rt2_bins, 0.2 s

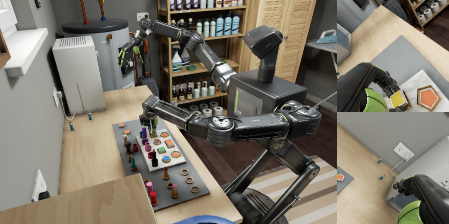R 476 -545 293, 0 1 -100, 100 -2 0, 96, tips 15 -12 123, 21 106 124, 4 106 125, -13 107 122, -28 104 102. L 496 -216 51, 1 1 -100, 13 99 1, 21, tips 14 -25 124, 24 -62 125, 6 -61 125, -10 -43 56, -22 -42 51. Camera 786 659 674, -34 -80 -49, -91 41 -3

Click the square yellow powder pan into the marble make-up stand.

0 128 128 128 128 128 128 0 128 128 128 128 128 128 128 128 128 128 128 128 128 128 128 129 128 124 128 128 128 238 128 128 128 128 128 128 128 128 128 128 128 128 128 128 128
